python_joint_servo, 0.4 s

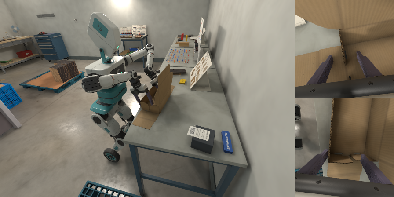R joints 122 38 -113 124 -88 67 -1, 425 -111 68, 31 10 -95, 95 -10 30, 101. L joints 112 46 -123 129 -132 61 91, 504 165 20, 64 -8 -76, -12 -99 1, 74. Torso joints 278. Base. Camera 782 -888 699, -33 76 -57, 93 36 -6
right.servo_j([2.128, 0.668, -1.965, 2.167, -1.535, 1.169, -0.017])
right.gripper.move(0.101)
left.servo_j([1.956, 0.811, -2.141, 2.255, -2.311, 1.066, 1.587])
left.gripper.move(0.074)
torso.move(0.278)
base.move(0.000, 0.000, 0.000)

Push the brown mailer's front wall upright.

right.servo_j([2.081, 0.666, -1.978, 2.122, -1.469, 1.162, -0.079])
right.gripper.move(0.099)
left.servo_j([2.048, 0.821, -2.115, 2.285, -2.192, 1.099, 1.547])
torso.move(0.277)
